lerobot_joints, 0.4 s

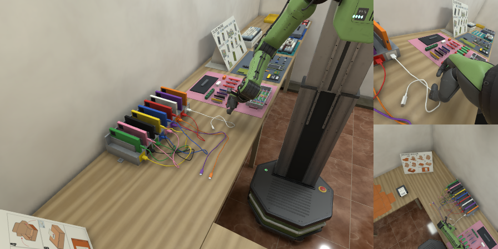R joints -20 28 102 -111 166, 208 -425 80, 14 -29 -95, -92 -39 -2, 13, tips 18 27 106, 18 67 108, 7 43 74, -10 40 66. Torso joints 884. Base. Camera 1167 -134 789, -68 -37 -63, -46 89 -2
{"j1.pos": -19.9, "j2.pos": 27.9, "j3.pos": 101.7, "j4.pos": -110.5, "j5.pos": 166.4, "grip.pos": 13, "thumb_x.pos": 17.7, "thumb_y.pos": 27.2, "thumb_z.pos": 106.4, "index_x.pos": 17.5, "index_y.pos": 66.9, "index_z.pos": 107.6, "middle_x.pos": 6.5, "middle_y.pos": 43.2, "middle_z.pos": 73.8, "ring_x.pos": -9.9, "ring_y.pos": 40.1, "ring_z.pos": 65.9, "t1.pos": 884.4, "forward.pos": 0.0, "left.pos": 0.0, "turn_left.pos": 0.0}

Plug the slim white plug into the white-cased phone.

{"j1.pos": -19.5, "j2.pos": 27.8, "j3.pos": 101.6, "j4.pos": -110.7, "j5.pos": 166.2, "grip.pos": 14, "thumb_x.pos": 17.6, "thumb_y.pos": 27.1, "thumb_z.pos": 106.4, "index_x.pos": 17.4, "index_y.pos": 67.0, "index_z.pos": 107.5, "middle_x.pos": 6.5, "middle_y.pos": 43.2, "middle_z.pos": 73.9, "ring_x.pos": -9.9, "ring_y.pos": 40.0, "ring_z.pos": 66.2, "t1.pos": 883.8, "forward.pos": 3.2, "left.pos": 0.0, "turn_left.pos": -0.1}
